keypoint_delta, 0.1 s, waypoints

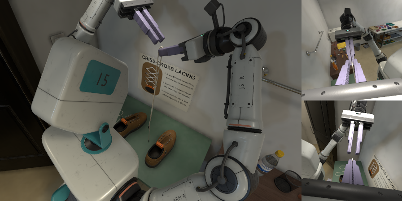R 67 254 513, -62 50 60, 70 0 72, 2. L 44 218 534, 62 50 -61, -70 0 -71, 16. Base. Camera 924, 6 68 73, 100 -9 0

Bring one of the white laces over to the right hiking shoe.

R505501494503498505497498499 L490495510500500500500500500 B500500500
